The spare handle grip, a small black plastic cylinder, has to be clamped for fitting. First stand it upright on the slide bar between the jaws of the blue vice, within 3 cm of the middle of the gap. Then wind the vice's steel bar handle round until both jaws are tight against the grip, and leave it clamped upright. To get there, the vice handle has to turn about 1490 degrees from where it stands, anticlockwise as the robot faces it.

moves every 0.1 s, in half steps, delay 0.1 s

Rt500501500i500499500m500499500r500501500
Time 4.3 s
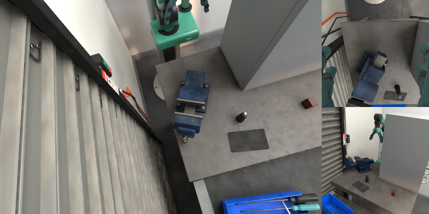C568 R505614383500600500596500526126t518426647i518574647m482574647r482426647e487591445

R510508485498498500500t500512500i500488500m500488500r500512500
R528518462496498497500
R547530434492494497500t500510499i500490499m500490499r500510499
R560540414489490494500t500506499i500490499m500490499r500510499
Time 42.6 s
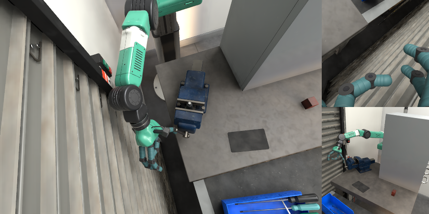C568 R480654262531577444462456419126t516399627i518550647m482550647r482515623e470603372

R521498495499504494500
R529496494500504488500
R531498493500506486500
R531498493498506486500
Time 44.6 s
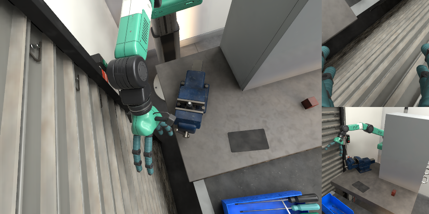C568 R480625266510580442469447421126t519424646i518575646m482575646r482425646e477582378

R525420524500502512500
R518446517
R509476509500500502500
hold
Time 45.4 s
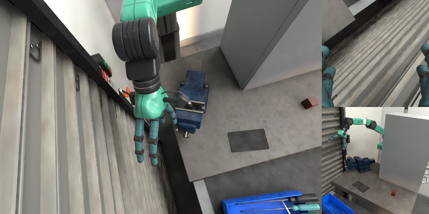C568 R484613270505581441472445422126t519424646i518575646m482575646r482425646e480575382

R491542505509496493500
R483584507519494485500
R474610496517494480500
R474612488511496480500
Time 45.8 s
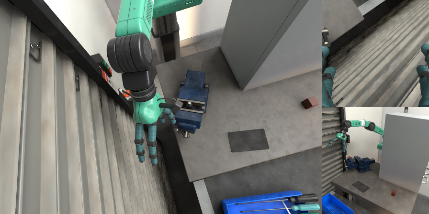C568 R481627271514585449470455416126t519424646i518575646m482575646r482425646e476583378

R480612489507496481500
R487606490504498485500
R499592492504498488500
R511574494504498490500
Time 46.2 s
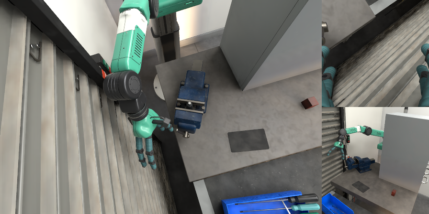C568 R478650269525585453466462414126t519424646i518575646m482575646r482425646e471596373

R523542495500498488500
R527514494498498486500
R525498496498500486500
R525494496498500488500
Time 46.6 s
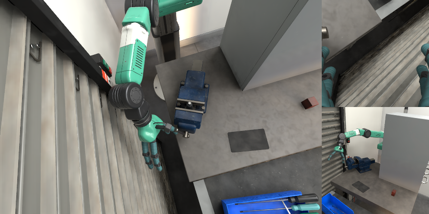C568 R482655268533582453465465413126t518424646i518575646m482575646r482425646e470600372

R523494495
R519496497
hold
hold
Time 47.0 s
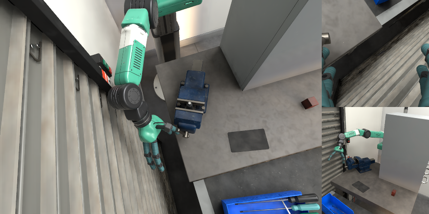C568 R484655268537580453465465413126t517424646i518575646m482575646r482425646e470602372

R508498499502504500500t503501501
R504498499502504502500
R500498500501504504500t503501500
R498498500501504506500t503501500
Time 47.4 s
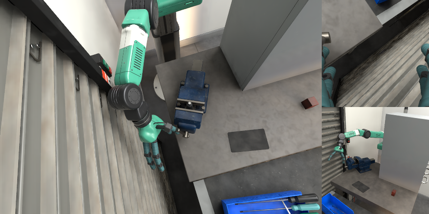C568 R483655268535581454466465413126t518424646i518575646m482575646r482425646e470602372

R496498499501504506500
R494498501501504506500t502501500
R490498502503504507500t501501500
R488498502503502509500
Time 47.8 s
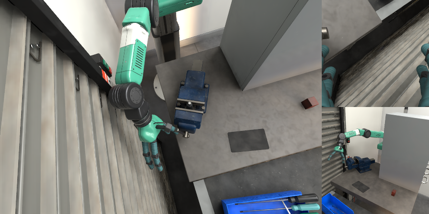C568 R482655268531583454466464413126t520425646i518575646m482575646r482425646e470601372

R491502503t499500500
hold
Rt498499500
hold
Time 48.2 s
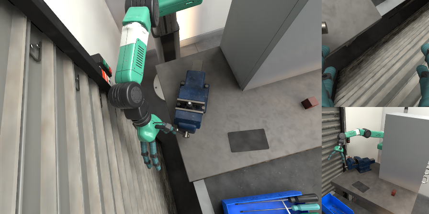C568 R480655268529584454467464413126t520425646i518575646m482575646r482425646e470600372

R498498500500502502500
R490486502499502506500
R483470505498502510500
R487440506496502512500
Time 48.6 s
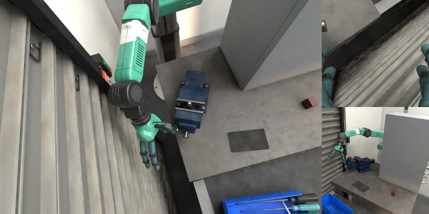C568 R479653269526585454467463413126t518424646i518575646m482575646r482425646e471598373

R499414508496502512500
R512394514498502514500
R521388520498502514500
R527392524498502514500
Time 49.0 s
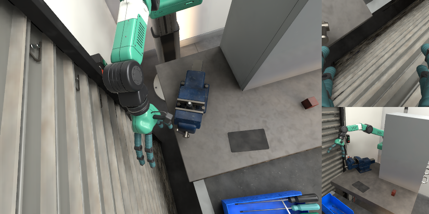C568 R479631271516586451469457415126t518424646i518575646m482575646r482425646e475584377

R528402527498502514500
R523426524500500512500
R515452519501500508500
R507478509
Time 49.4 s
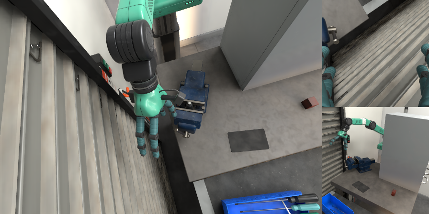C568 R484615276509586450473454415126t518424646i518575646m482575646r482425646e480575382

hold
hold
hold
hold
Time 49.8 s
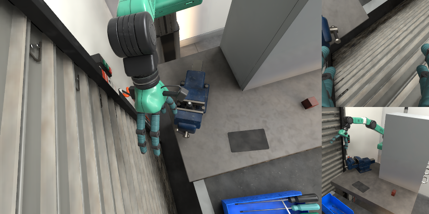C568 R484614276508586450473454415126t518424646i518575646m482575646r482425646e480574382

R500500500
hold
hold
hold
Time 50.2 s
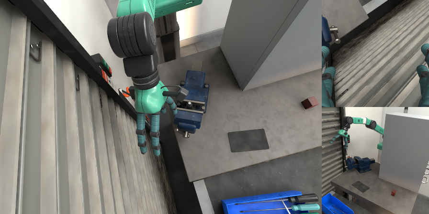C568 R484614276508586450473454415126t518424646i518575646m482575646r482425646e480574382

hold
hold
hold
hold
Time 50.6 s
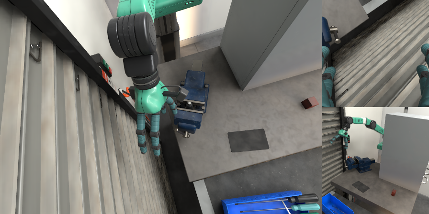C568 R484614277508586450473454415126t518424646i518575646m482575646r482425646e480574382

done
